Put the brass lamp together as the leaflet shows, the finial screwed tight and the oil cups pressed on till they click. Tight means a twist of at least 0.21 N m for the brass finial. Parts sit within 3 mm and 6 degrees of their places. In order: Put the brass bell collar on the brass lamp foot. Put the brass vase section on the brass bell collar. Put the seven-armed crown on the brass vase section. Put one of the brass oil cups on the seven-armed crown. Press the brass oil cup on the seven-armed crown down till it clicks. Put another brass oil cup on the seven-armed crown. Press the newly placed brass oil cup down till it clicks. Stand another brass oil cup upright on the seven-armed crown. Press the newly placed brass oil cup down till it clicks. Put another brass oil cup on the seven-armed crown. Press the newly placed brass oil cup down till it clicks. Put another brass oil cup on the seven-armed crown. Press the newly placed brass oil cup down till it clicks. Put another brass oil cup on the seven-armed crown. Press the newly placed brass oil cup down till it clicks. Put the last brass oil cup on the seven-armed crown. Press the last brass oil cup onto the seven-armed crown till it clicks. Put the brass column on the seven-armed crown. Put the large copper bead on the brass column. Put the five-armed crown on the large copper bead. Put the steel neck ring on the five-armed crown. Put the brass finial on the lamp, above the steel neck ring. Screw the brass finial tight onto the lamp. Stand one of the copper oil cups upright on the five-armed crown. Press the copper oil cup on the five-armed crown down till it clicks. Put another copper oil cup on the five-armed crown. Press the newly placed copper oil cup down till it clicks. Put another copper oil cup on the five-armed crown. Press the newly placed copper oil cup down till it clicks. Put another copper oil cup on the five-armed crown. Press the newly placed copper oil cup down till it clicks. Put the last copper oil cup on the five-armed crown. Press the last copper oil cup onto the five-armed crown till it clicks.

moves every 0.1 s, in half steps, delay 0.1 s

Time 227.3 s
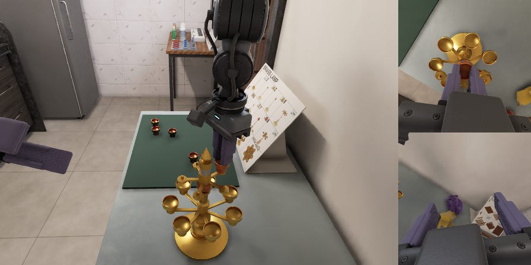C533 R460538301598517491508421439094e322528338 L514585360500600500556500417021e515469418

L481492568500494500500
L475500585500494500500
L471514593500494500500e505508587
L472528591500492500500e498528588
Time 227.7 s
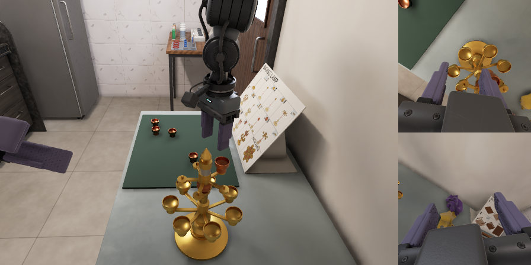C533 R460538301598517491508421439094e322528338 L509586378500600500560500420052e518469434

L472544586502492501500e492534576
L473556580500494500500e489532559
L475562575500494500500
L476566573499494502500e481542553
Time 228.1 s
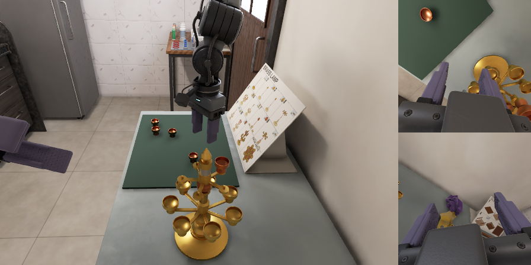C533 R460539301598517491508421439094e322529338 L503597396500600500564500423052e516476448

L476570568499494502500e476550555
L476572568500494500500
L480572566
L481568564500496500500
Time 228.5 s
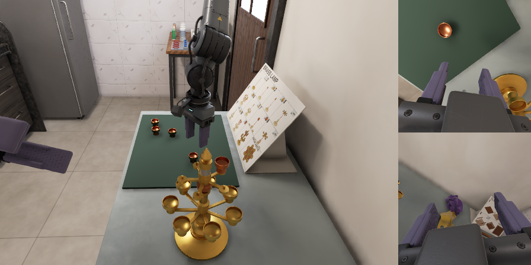C533 R460538301598517491508421439094e322529338 L498613411500600500567500426052e511486458

L481562558500496500500
L485552546498496499500
L491536529
L498522514
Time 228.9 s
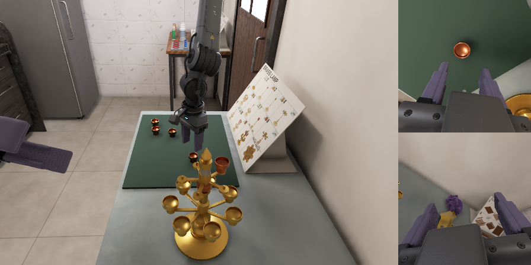C533 R460539301598517491508421439094e322529338 L495625422500600500569500428052e507491462

L501510503
hold
hold
L504520506
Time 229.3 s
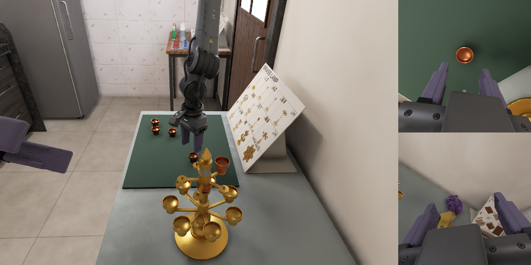C533 R460538301598517491508421439094e322529338 L495626422500600500569500428052e507492461

L507542512
L506552512
L505550507
L503538504
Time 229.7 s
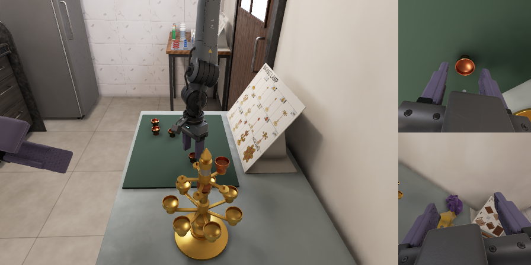C533 R460538301598517491508421439094e322529338 L496637424500600500569500428052e505499458

L502524501
hold
L500502500
L500500500500500500471
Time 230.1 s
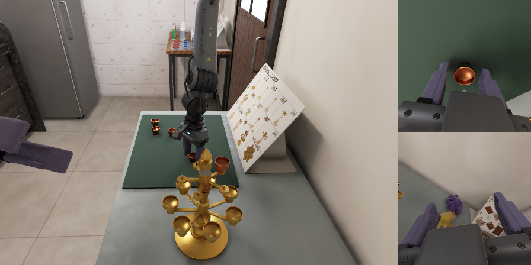C533 R460538301598517491508421439094e322529338 L496640425500600500569500428052e504501456

hold
hold
hold
hold
hold
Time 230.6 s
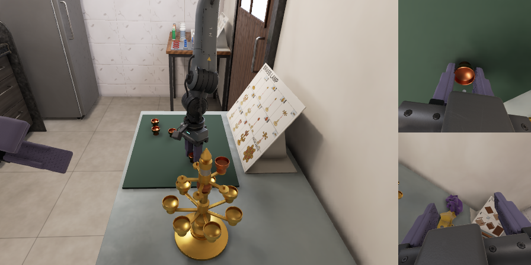C533 R460538301598517491508421439094e322529338 L496640425500600500569500428031e504501456

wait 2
L498486495
L495468487
L490452464
L486444440
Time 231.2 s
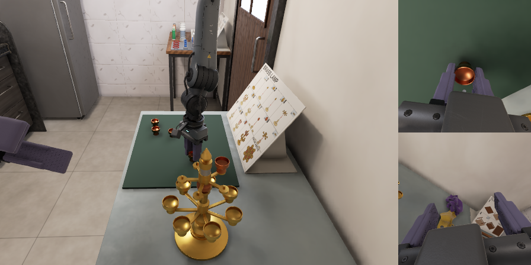C533 R460539301598517491508421439094e322529338 L495635422500600500569500428031e506498457

L481438424
L476434420
L477434418
L478434416
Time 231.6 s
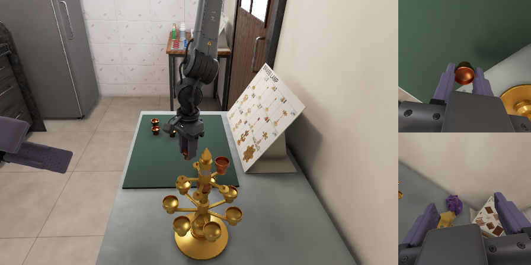C533 R460538301598517491508421439094e322529338 L491621406500600500569500428031e509493451

L480434417
L482434416
L487434416
L492434414e511474426
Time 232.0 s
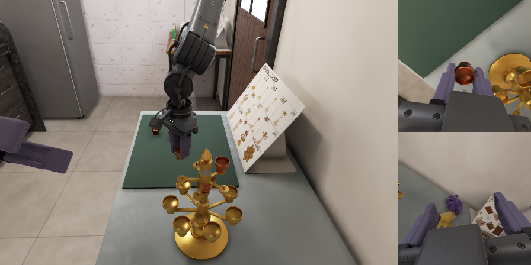C533 R460539301598517491508421439094e322529338 L486606387500600499569500428031e512489439

L497436414e508474424
L504436413
L515438414
L523440415
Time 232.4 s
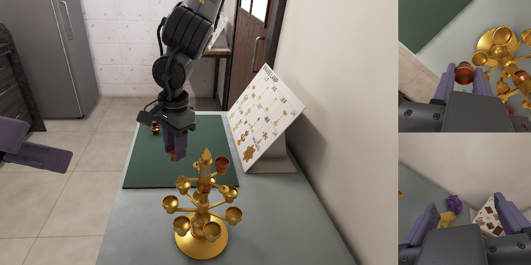C533 R460539301598517491508421439094e322529338 L486591368500600500569500428031e514483424

L521448424
L519458436
L514474456
L508490473
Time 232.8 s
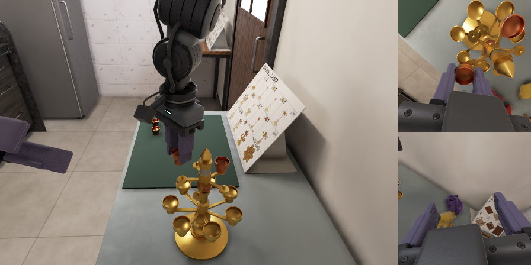C533 R460538301598517491508421439094e322529338 L491580351500600500569500428031e513478413

L503498490
hold
hold
hold
